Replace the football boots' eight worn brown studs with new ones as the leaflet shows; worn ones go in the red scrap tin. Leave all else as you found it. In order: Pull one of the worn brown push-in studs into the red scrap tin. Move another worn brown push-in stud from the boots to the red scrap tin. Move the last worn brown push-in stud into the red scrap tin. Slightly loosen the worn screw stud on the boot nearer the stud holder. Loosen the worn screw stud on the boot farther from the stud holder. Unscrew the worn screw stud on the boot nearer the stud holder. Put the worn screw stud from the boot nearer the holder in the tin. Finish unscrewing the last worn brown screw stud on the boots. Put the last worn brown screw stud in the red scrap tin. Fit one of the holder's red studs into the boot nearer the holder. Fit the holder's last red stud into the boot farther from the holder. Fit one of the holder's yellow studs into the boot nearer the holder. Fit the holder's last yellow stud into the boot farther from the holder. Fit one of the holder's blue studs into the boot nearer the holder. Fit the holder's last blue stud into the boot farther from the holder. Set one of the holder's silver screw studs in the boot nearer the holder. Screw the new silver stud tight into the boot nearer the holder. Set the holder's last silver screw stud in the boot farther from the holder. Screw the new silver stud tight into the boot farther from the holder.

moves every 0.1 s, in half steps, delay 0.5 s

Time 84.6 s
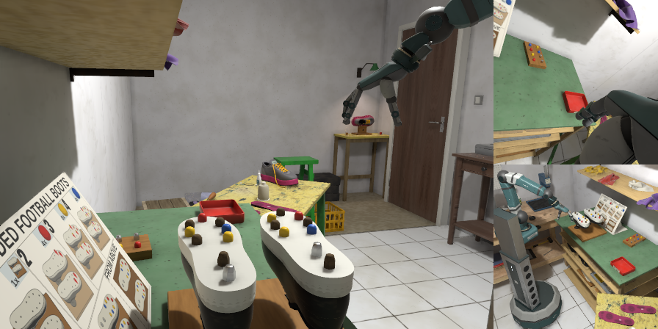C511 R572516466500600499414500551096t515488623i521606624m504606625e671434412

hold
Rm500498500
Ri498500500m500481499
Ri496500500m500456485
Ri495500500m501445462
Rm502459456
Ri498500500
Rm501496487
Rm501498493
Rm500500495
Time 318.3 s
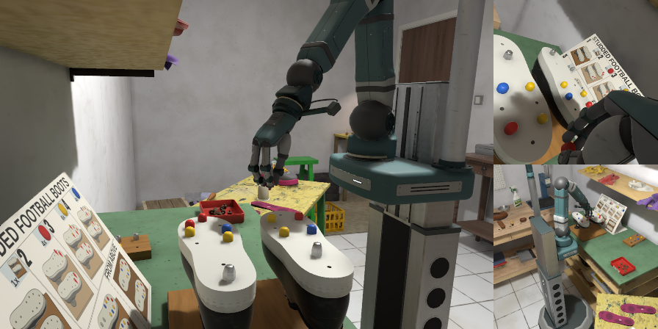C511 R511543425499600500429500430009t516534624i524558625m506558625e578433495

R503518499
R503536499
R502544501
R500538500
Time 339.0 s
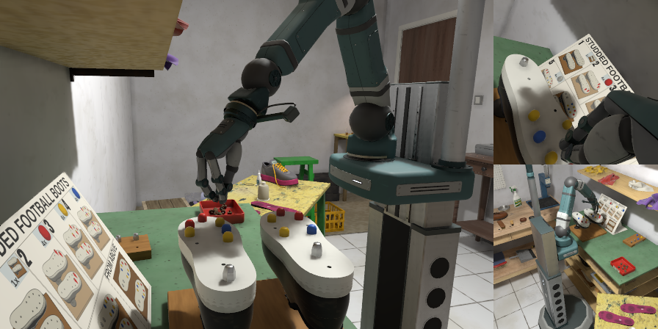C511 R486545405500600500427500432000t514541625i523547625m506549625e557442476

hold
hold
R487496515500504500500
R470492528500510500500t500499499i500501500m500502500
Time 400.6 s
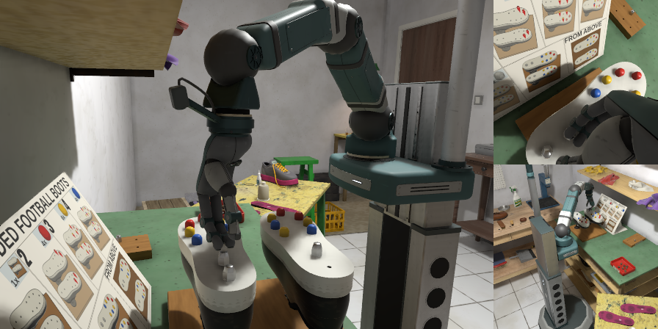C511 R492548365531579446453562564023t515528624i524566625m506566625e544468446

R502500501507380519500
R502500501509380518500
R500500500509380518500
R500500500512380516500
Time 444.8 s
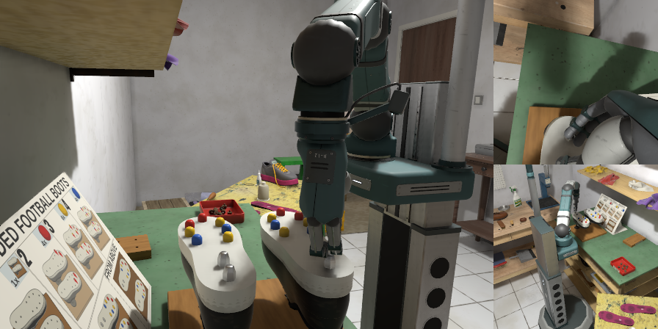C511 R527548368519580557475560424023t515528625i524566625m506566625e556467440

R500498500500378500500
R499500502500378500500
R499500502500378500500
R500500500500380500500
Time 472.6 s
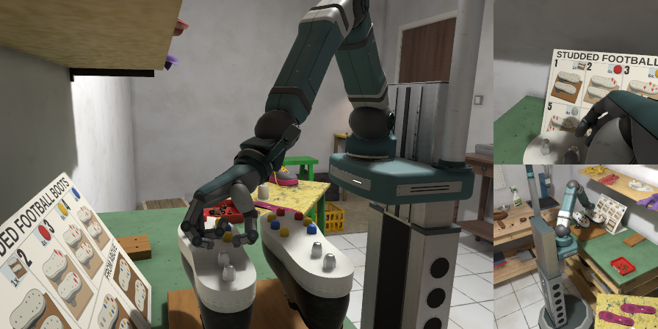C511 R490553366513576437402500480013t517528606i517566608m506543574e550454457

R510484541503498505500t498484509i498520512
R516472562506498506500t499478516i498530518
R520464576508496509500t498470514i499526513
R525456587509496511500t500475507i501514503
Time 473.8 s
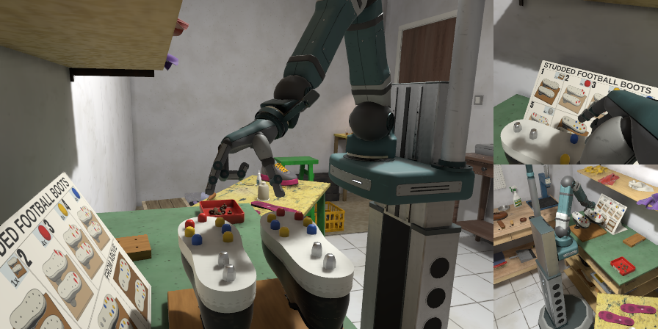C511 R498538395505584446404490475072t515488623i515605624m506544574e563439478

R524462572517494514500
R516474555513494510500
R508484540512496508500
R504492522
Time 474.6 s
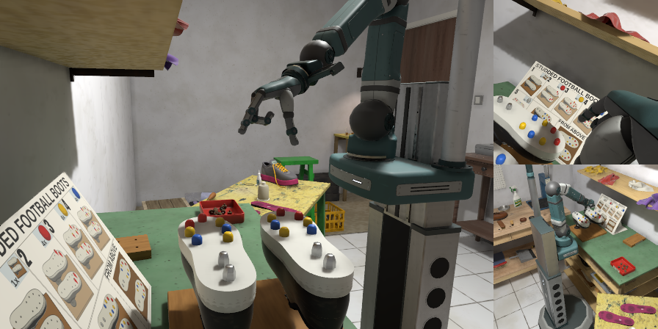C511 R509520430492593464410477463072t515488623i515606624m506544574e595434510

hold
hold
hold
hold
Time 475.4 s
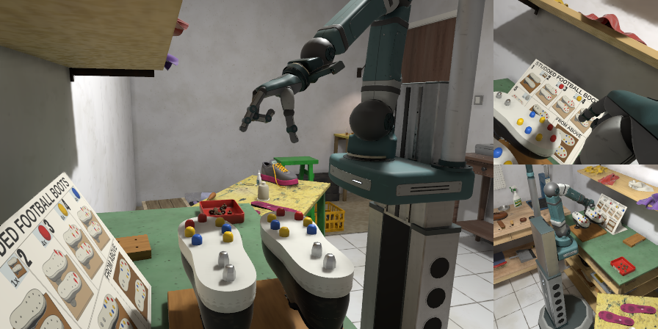C511 R509520431491594466410478462072t515488623i515606624m506544574e597434512

hold
hold
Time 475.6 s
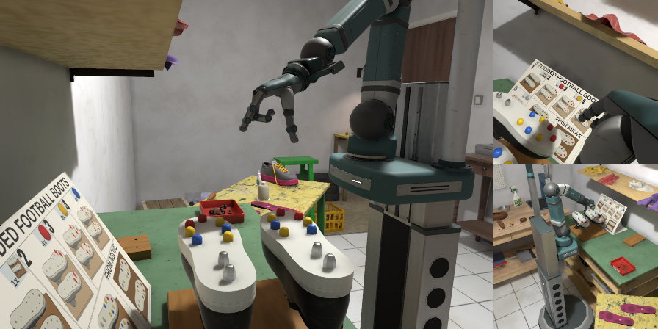C511 R509520431491594466410478462072t515488623i515606624m506544574e597434512

hold
hold
hold
hold
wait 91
done
